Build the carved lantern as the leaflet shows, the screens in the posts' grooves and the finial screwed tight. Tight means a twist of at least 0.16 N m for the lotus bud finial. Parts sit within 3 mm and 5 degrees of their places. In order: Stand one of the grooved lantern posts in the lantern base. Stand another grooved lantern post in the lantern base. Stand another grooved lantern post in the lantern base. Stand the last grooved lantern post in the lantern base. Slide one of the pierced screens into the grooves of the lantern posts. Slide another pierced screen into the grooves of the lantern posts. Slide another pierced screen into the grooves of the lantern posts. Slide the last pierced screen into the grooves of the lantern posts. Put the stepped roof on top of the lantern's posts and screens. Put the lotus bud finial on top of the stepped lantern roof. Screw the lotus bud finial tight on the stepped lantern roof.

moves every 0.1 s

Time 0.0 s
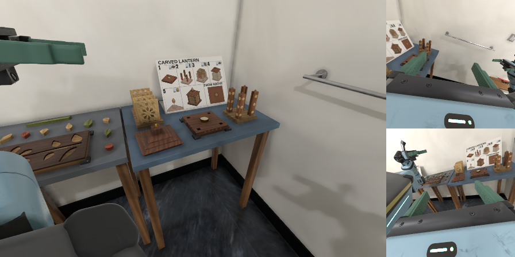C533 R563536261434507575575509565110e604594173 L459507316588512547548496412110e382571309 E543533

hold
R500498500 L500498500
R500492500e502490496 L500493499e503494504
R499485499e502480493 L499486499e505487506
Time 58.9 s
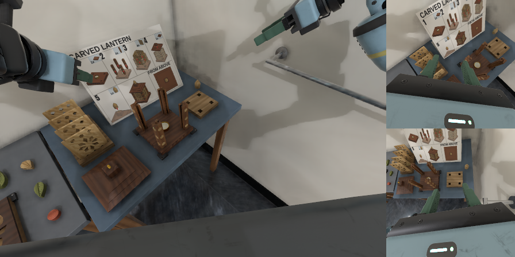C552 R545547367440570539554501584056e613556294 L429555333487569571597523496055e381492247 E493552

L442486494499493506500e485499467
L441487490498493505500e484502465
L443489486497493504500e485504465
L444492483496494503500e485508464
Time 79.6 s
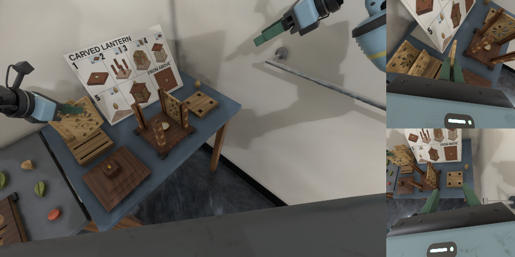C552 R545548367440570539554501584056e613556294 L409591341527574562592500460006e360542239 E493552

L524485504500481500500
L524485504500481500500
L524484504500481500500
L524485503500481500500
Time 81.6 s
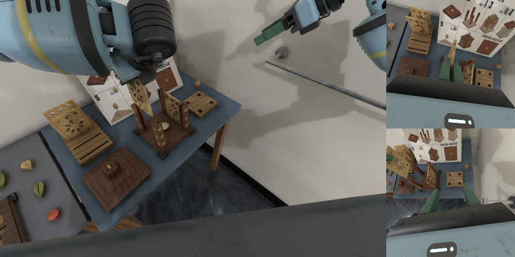C552 R545547367440570539554501584056e613555294 L456567344451574546568499573006e413518289 E493552

L501510500e502498500
L500506500500500500500e501496499
hold
L500502500
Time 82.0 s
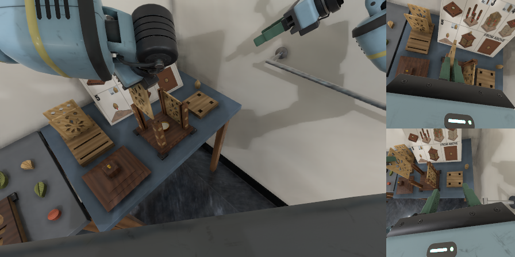C552 R545548367440570538554501584056e613556294 L456569345451574546568500573006e414518289 E493552

hold
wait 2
L500501500500500499500
L500502500
L500504500500499499500
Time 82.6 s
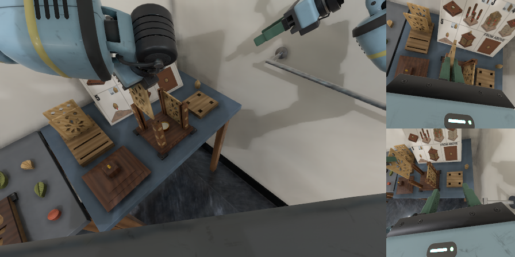C552 R545548367440570539554501584056e613556294 L456569345452575546568499573006e414518289 E493552

L501505500
L501505500
L500504500
L500505500
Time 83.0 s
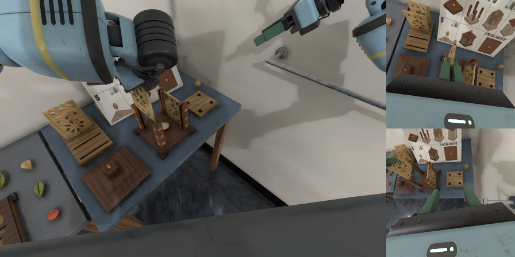C552 R545548367440570539554501584056e613556294 L457572345452575546568499574006e414519289 E493552

L500505500
L500505500
L500505500
L500504500
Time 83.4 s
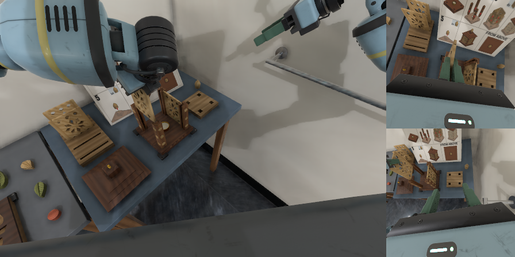C552 R545548367440570539554501584056e613556294 L457574345452575546568499574006e414520290 E493552

L500503500
hold
hold
hold
L500503500
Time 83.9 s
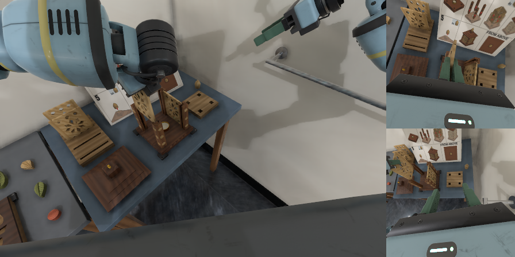C552 R545548367440570539554501584056e613556294 L457575345452575545568499574006e414521290 E493552

L500508500
L500516500
L501522500
L501526500
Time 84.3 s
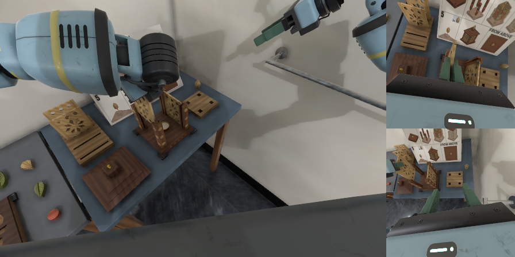C552 R545548367440570539554501584056e613556294 L457581345452575545567499574006e415524291 E493552

L500526500
L500527500
L501527500
L501526500e504512503
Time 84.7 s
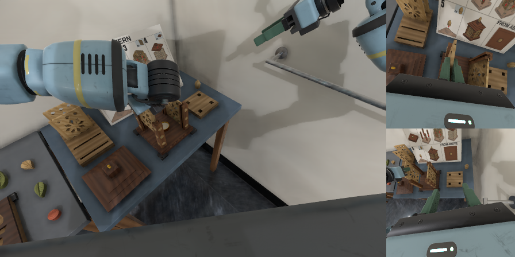C552 R545548367440570539554501584056e613556294 L457593345451575545567499574006e416531292 E493552

L501525501e503510502
L500522500
L500517500501501499500
L501513500
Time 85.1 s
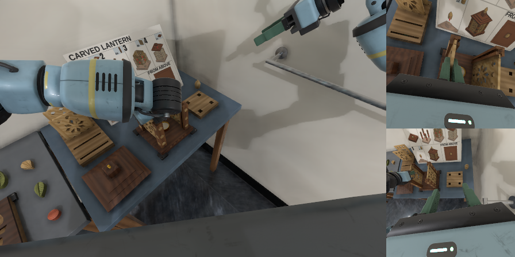C552 R545548367440570539554501584056e613556294 L457602345452575546568499573006e417535293 E493552

L501509501
L501506501
L501504501
hold
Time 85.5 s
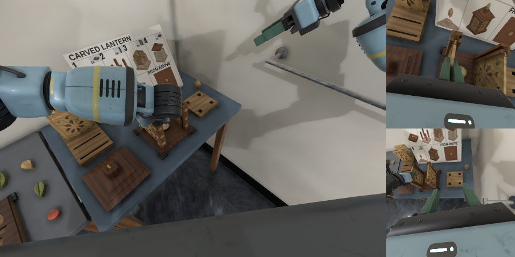C552 R545548367440570539554501584056e613556294 L457605345452575546568499573006e417537293 E493552

hold
L501500500500500499518
hold
hold
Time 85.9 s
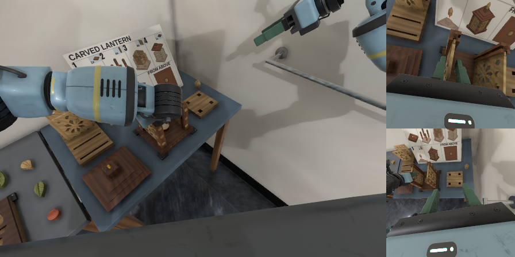C552 R545548367440570538554501584056e613556294 L457605345452575546568499574024e417537293 E493552

hold
hold
L500497500
L501492499
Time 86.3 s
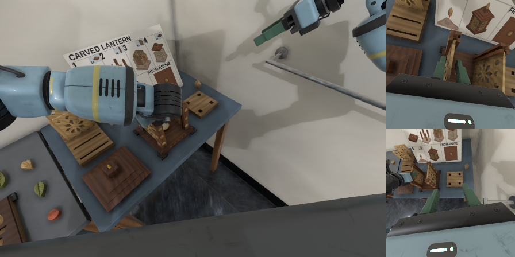C552 R545548367440570539554501584056e613556294 L457604345452575546568498573024e417537293 E493552

L502485497
L503480496
L502476496500501501500
L500475495500502501512
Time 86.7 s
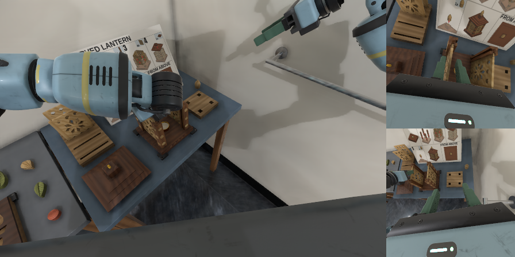C552 R545548367440570539554501584056e613556294 L458595343452575546569499573025e416533293 E493552

L493479496500505500500
L485485498500509500500
L476492500500513500500e466488485
L469497501500516500500
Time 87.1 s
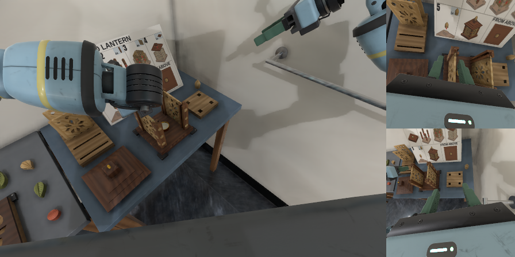C552 R545547367440570538554501584056e613555294 L451589342460575553579498561036e407527288 E493552

L465500501500518500500
L465500501500519500500
L465501501500519500500
L465501500500519500500e457500463
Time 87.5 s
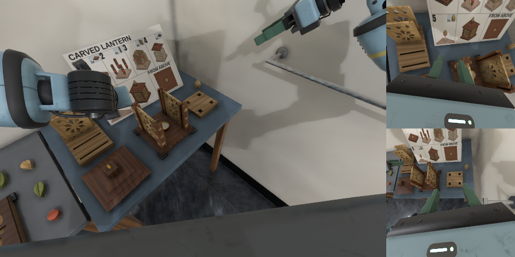C552 R545547366440570539554501584056e613555294 L436589342477574563593498537036e386527276 E493552

L465501500500519501500
L465500500500519500500
L465501500500519500500
L465500500500519500500
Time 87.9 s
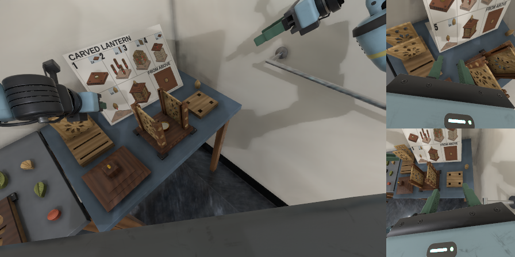C552 R545548367440570538554501584056e613556294 L421590342495574567600499509036e370529258 E493552

L465501499500519500500e478503462
L466501499500519500500
L466500499500519500500
L467499499500518500500
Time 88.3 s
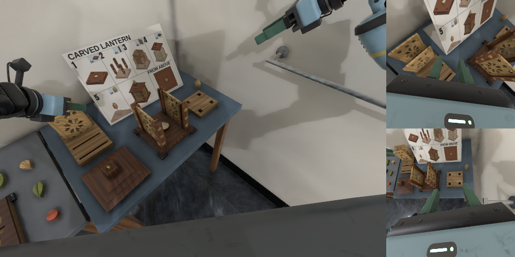C552 R545546366440570539554501584056e613555294 L406589341514574566598499481036e362530242 E493552

L468501498499518500500
L471501498500517501500
L472500499500517500500
L472501498500517500500e497513492
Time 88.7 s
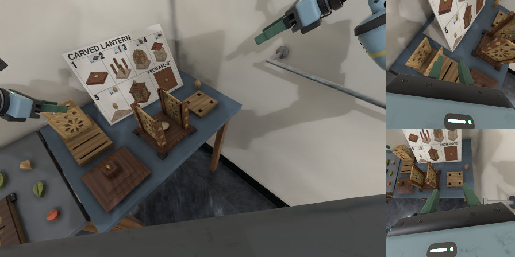C552 R545547366440570539554501584056e613555294 L393589340529574561591499458036e359533235 E493552

L471501498500517500500e498515495
L471503498500518500500
L473504499501517500500
L481510501501513500500
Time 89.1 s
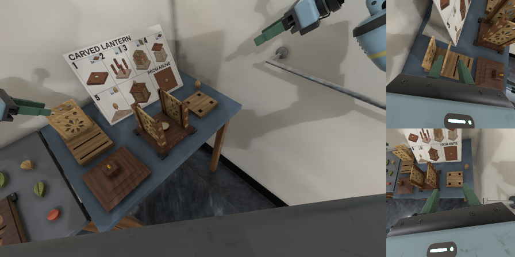C552 R545547367440570538554501584056e613555294 L380592340542574553578500438036e359539235 E493552

L489514503501509500500
L497518504500505500500
L501518504
L503513504
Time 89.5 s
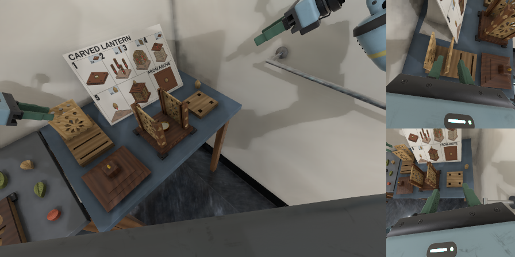C552 R545547366440570539555501584056e613555294 L379599341545574550574500433036e360541239 E493552

L502508502
hold
L500501500
hold
hold
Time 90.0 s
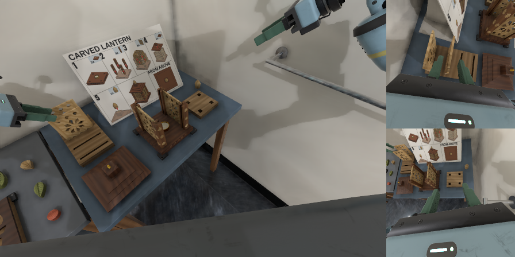C552 R545547367440570539554501584056e613555294 L379600341545574550574500433036e360542240 E493552

L501502502500500500488
L503504503
L505507505
L507510507
